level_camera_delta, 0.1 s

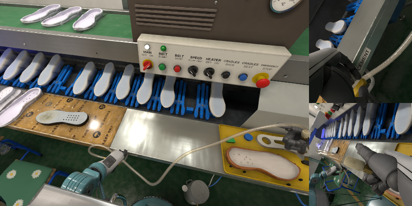R 394 379 133, -86 7 -50, -41 48 78, 0, tips 66 96 79, 22 45 66, 4 44 58. L -160 616 176, -8 97 23, -57 14 -81, 8, tips 18 -30 106, 18 -64 108, 6 -44 74. Base. Head 12 50. Camera 588, 0 76 64, 100 0 0

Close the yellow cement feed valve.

R500501501500500500500t499500501i500502495m500504495 L499500505500500500492t499493498i500499500m500500500 B500500500
